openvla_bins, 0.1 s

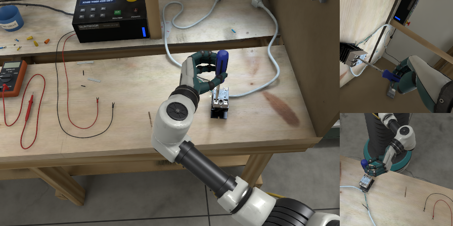R 120 -107 724, 86 -32 39, -50 -68 54, 21, tips 14 27 124, 21 62 126, 3 63 126, -12 63 121, -27 59 109. Camera 770, -6 -53 -85

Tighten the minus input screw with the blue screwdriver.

128 127 129 130 137 145 17 128 128 128 128 128 128 128 128 128 128 128 128 128 128 128
